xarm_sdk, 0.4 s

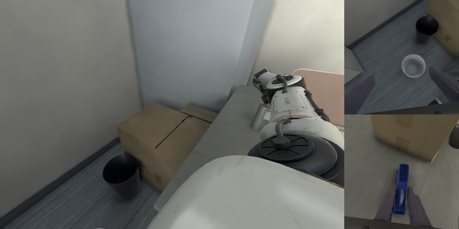R -18 -887 35, -62 -19 -76, -29 96 0, 26. L 455 196 199, 37 -20 -91, -48 -88 0, 128. Base. Head -54 34. Camera 121 -72 452, 48 -67 -57, -81 -58 0
right.set_servo_cartesian([-17.8, -886.6, 35.0, -179.9, -40.4, -163.2])
right.set_gripper_position(170)
left.set_servo_cartesian([455.3, 196.3, 198.8, 179.8, -25.0, -28.3])
left.set_gripper_position(850)
base.move(0.0, 0.0, 0.0)
head.move(-54.4, 34.5)

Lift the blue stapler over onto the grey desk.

right.set_servo_cartesian([-14.5, -886.1, 39.7, -180.0, -40.4, -162.6])
right.set_gripper_position(137)
